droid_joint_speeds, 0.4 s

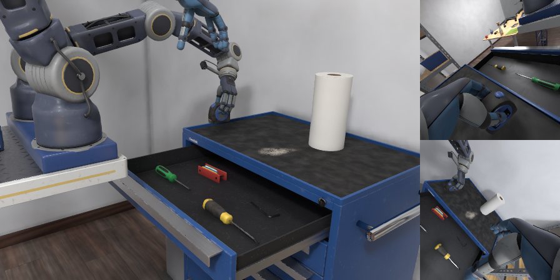R joints -17 -30 -41 135 -7 34 -21, 465 -272 447, 0 0 -100, 100 0 0, 81, tips 13 -10 103, 18 89 104, 3 90 105, -11 90 102. L joints -9 68 -16 51 45 94 -110, 745 19 202, -33 9 -94, 27 96 -1, 26, tips 14 -16 105, 17 -56 105, 3 -54 105, -11 -52 102. Torso joints 699. Camera -22 -983 512, 56 77 -32, 81 -59 1

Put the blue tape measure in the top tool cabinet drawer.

[0.00, 0.00, 0.00, 0.00, 0.00, 0.00, 0.00, 0.00, 0.000, 0.000, 0.000, 0.000, 0.000, 0.000, 0.000, 0.000, 0.000, 0.000, 0.000, 0.000, -0.33, -0.58, 0.05, 1.15, 0.26, -0.70, 0.07, 0.86, 0.000, 0.000, 0.000, 0.000, 0.000, 0.000, 0.000, 0.000, 0.000, 0.000, 0.000, 0.000, -0.002]
